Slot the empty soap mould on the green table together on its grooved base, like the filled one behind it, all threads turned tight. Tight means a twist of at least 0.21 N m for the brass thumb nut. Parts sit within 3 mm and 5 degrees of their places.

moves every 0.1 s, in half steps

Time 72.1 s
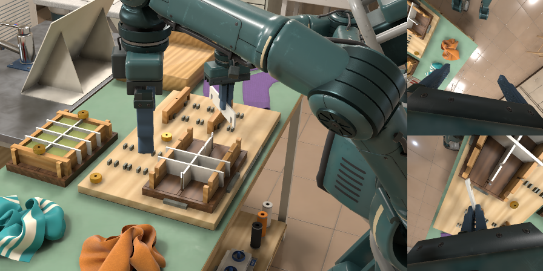C530 R519678586500600500408500460004e592628604 L485604434500600500506500400110e546568396

R487500456498462501500
R487500456497462500500
R488500455499462498500
R488500455500462500500
R487500456500462500500
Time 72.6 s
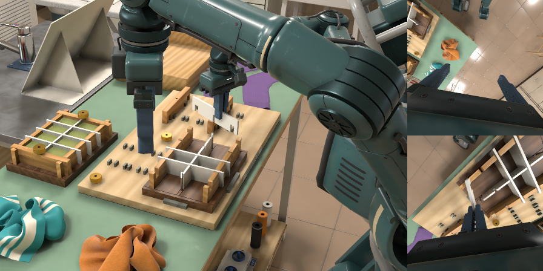C530 R516678575500600500426500433004e585628605 L485604434500600500506500400110e546568396

R487500456500462500500
R487500456500462500500
R487500456500462500500
R488502458500464500500
R489510465498470501500
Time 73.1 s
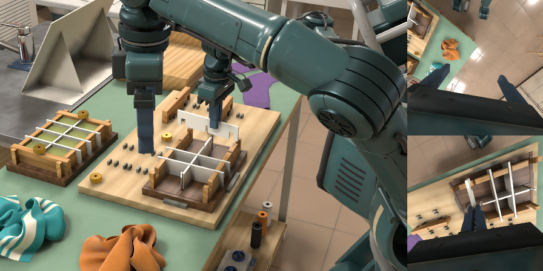C530 R512678563500600500457500410004e575629604 L485604434500600500506500400110e546568396

R492518475498478501500
R497522487500488500500
R499520496
R499516498
R500512500
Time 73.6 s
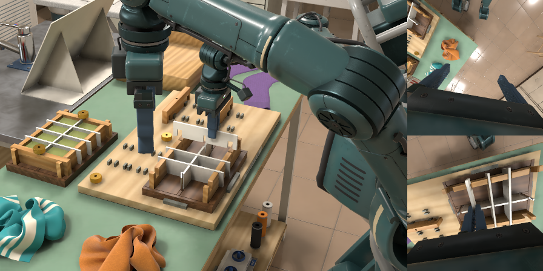C530 R511683560500600500464500407004e572629604 L485604434500600500506500400110e546568396

hold
hold
hold
R500502500
R501506502
R501514502501500502500
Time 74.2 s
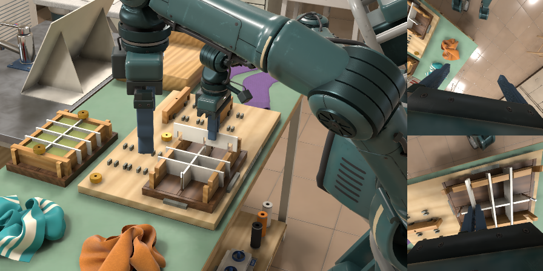C530 R511685560500600500463500407004e572629604 L485604434500600500506500400110e546568396

R501522502
R501526502
R500526500
R500524500
R500520500
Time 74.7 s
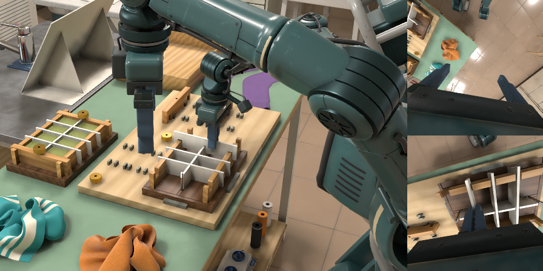C530 R511691561499600501463500407004e572630604 L485604434500600500506500400110e546568396

R500518500
R500518500
R500518500
R500516500
R500514500
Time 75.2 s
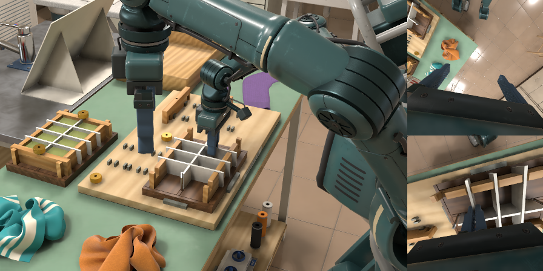C530 R511696561499600501463500407004e572630604 L485604434500600500506500400110e546568396

R500512500
R500512500
hold
hold
R498502501500500500511
hold
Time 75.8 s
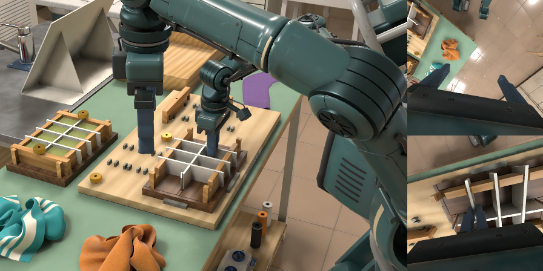C530 R511696561499600501463501407012e571631604 L485604434500600500506500400110e547568396

hold
hold
R502486499
R500464500
R496450511500506500513
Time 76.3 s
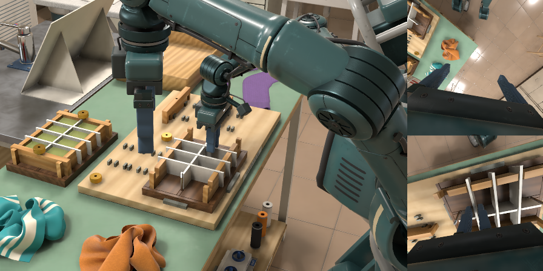C530 R511691561499600501463500407015e572630604 L485604434500600500506500400110e546568396

R491452526500516500500
R484468543500528500500
R479486552499534498500
R477498556499536498500
R477500559500538500500
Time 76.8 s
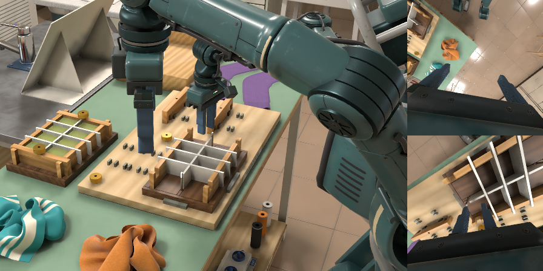C530 R506686573500600500439500421028e574629604 L485604434500600500506500400110e546568396

R477500559501538502500
R475502557500538500500
R475502557500538500500
R475500557500538500500
R475500557501538502500
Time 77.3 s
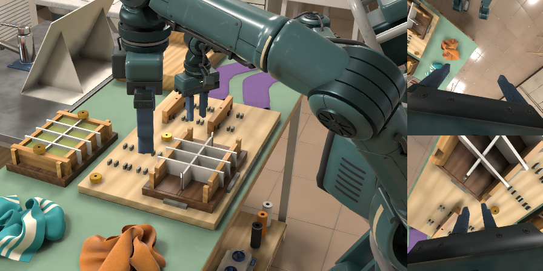C530 R499686589500600500415500447028e573629604 L485604434500600500506500400110e547568396

R477500556501538502500
R475500557500538500500
R477500559500536500500
R477502556500536500500
R477500556500538500500
